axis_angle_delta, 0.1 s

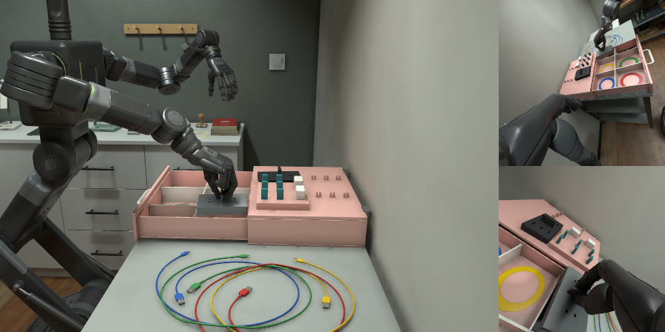R 525 -337 917, 10 5 -99, 99 -1 10, 1, tips 14 39 125, 24 54 126, 6 55 125, -10 42 56, -22 42 51. L 458 214 1085, 0 0 -100, -57 82 0, 96, tips 15 12 123, 21 -106 124, 4 -106 125, -13 -107 122, -28 -104 102. Base. Camera 641 -1363 1324, -4 95 -31, 100 4 0

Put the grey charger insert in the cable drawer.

right position: 0.0 0.2 0.0; rotation: 0.16 0.19 -0.97 3.1; gripper: 0.0; thumb: 0.3 2.1 -0.8; index: -0.3 -1.1 -0.5; middle: -0.1 -0.9 -0.4; ring: 0.0 0.0 0.0; little: 0.1 -0.1 0.1
left position: 0.0 0.0 0.0
base: 0.0 0.0 0.0
